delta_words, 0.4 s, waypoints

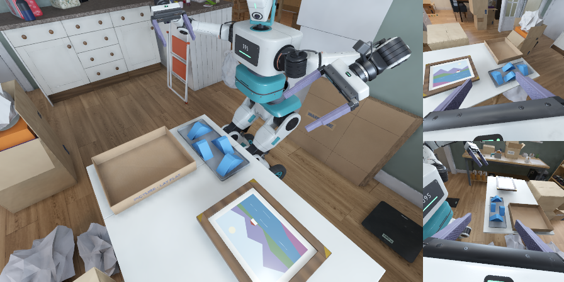R -154 315 974, 39 60 -70, -87 0 -49, 128. L 254 383 519, -79 61 -8, -26 -21 94, 128. Base. Camera 675, -2 70 72, 100 3 0

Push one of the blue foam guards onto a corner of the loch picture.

B503500510
